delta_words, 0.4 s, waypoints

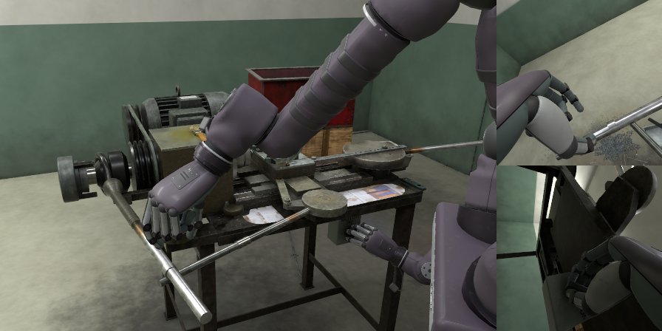R 343 753 1225, -50 16 85, -70 -65 -29, 6, tips 16 31 139, 24 51 140, 4 53 140, -13 54 136, -27 50 121. L -124 393 639, -9 98 15, 85 0 52, 25, tips 15 -13 139, 15 -71 141, 7 -35 79, -9 -32 70, -22 -32 63. Camera 1439, 0 38 93, 100 0 0

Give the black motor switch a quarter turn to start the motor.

R left 1 up 2 tipnear 8 cw 1 tipleft 20 close 6t505542480i494478489m500488494r501494497l500500500 L right 0 close 1t500500500i500500500m500500499r500500500l500500500
